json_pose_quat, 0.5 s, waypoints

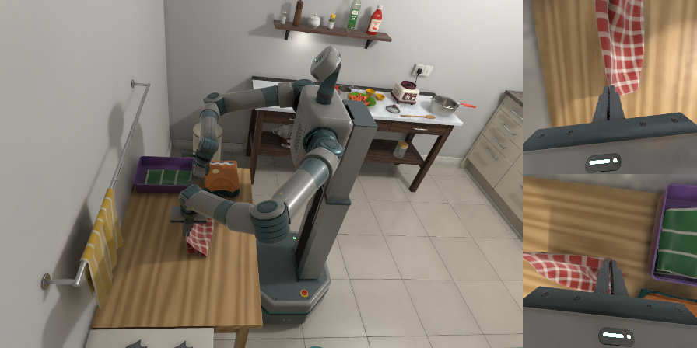R 586 100 136, 30 13 -94, 5 -99 -12, 5. L 574 333 142, 10 -20 -97, -99 -9 -8, 2. Base. Camera 486 1224 1238, -14 -75 -65, -99 7 13
{"right": {"position": [0.586, 0.100, 0.136], "rotation": [0.063, -0.986, -0.016, -0.155], "gripper": 0.005}, "left": {"position": [0.574, 0.333, 0.142], "rotation": [0.042, 0.730, -0.673, 0.107], "gripper": 0.002}, "base": [0.000, 0.000, 0.000]}

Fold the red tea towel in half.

{"right": {"position": [0.641, 0.102, 0.083], "rotation": [0.066, -0.986, -0.016, -0.155], "gripper": 0.007}, "left": {"position": [0.631, 0.336, 0.086], "rotation": [0.036, 0.729, -0.675, 0.107], "gripper": 0.000}}
